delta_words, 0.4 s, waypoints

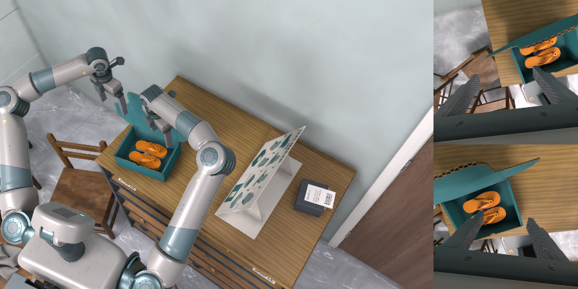R -219 1313 861, -1 100 3, 64 3 -77, 89. L -419 1274 989, 0 100 -1, 80 -1 -60, 110. Base. Camera 1544, 0 85 53, 100 0 0

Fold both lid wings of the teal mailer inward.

R right 34 up 29 away 42 tipnear 1 ccw 37 tipright 1 open 21 L right 35 down 2 away 19 cw 9
